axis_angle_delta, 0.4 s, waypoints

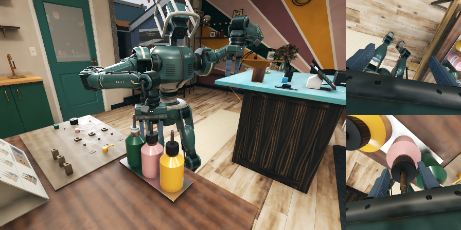R 481 -296 988, 0 1 -100, -26 -96 -1, 57. L 401 142 1194, 0 0 -100, 47 -88 0, 110. Base. Camera 1031 -466 1307, -84 39 -38, 42 91 2

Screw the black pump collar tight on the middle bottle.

right position: -0.1 0.0 0.0; rotation: 0.00 0.00 1.00 38.7
left position: 0.0 0.0 -0.1; rotation: -0.37 -0.14 0.92 0.3
base: 0.0 0.0 0.0
